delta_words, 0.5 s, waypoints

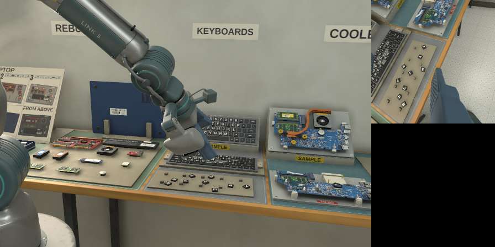R 60 282 741, 49 81 31, -1 36 -93, 90. Base. Camera 427, 1 27 96, 100 -2 0

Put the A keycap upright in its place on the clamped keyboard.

R right 9 down 7 away 17 tipnear 15 ccw 30 tipright 6 close 40
